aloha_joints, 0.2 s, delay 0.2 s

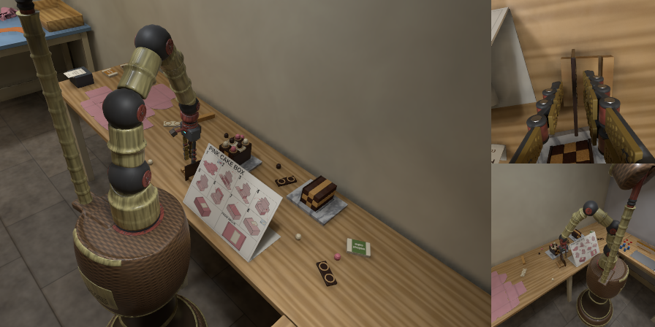R joints -16 8 41 103 0 29 36, 473 127 137, -1 -1 -100, 35 94 -1, 26. Torso joints 312. Base. Camera -511 -721 1222, 66 38 -65, 54 -84 7
[-0.278, 0.133, 0.723, 1.790, -0.005, 0.500, 0.636, 0.20, 0.312, 0.000, 0.000, 0.000]

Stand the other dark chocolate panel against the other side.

[-0.269, 0.196, 0.751, 1.751, -0.010, 0.444, 0.631, 0.20, 0.312, 0.000, 0.000, 0.000]
